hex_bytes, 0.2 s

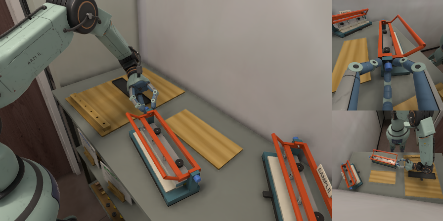R -58 520 654, 36 40 -84, -87 47 -15, 30, tips 0 -23 147, 20 11 146, -20 11 146. Base. Camera 614, 2 63 78, 100 -3 0

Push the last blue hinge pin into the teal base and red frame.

7F47FF7EA800800800C9D800800800800800800800800800800800800
